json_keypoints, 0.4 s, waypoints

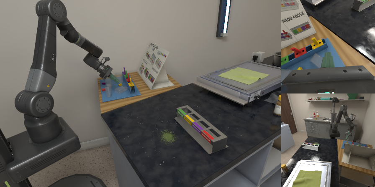R 572 112 915, 50 -49 -72, -75 -66 -7, 0. Base. Camera 4 -862 1366, 55 70 -45, 76 -64 -8
{"arm": {"points": [511.7, 170.3, 1000.8, 579.0, 118.2, 915.6, 564.1, 104.9, 914.3]}, "base": [0.0, 0.0, 0.000]}

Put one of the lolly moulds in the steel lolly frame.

{"arm": {"points": [484.0, 151.9, 1009.6, 576.8, 142.2, 928.4, 549.5, 88.9, 925.6]}}
